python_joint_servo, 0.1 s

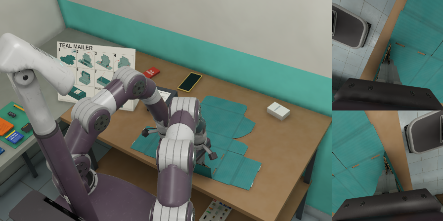R joints -24 50 26 75 -2 25 -55, 480 -5 62, 6 1 -100, -99 16 -6, 3. L joints -9 49 22 91 -2 15 -62, 469 125 57, 5 0 -100, 96 28 5, 4. Torso joints 780. Base. Camera -349 -567 1311, 56 47 -69, 56 -82 -11
right.servo_j([-0.420, 0.880, 0.454, 1.314, -0.029, 0.432, -0.967])
right.gripper.move(0.003)
left.servo_j([-0.161, 0.855, 0.379, 1.584, -0.037, 0.270, -1.086])
left.gripper.move(0.004)
torso.move(0.780)
base.move(0.000, 0.000, 0.000)

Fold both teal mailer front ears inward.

right.servo_j([-0.428, 0.876, 0.461, 1.327, -0.045, 0.437, -1.090])
right.gripper.move(0.000)
left.servo_j([-0.166, 0.837, 0.392, 1.613, -0.044, 0.244, -1.225])
left.gripper.move(0.000)
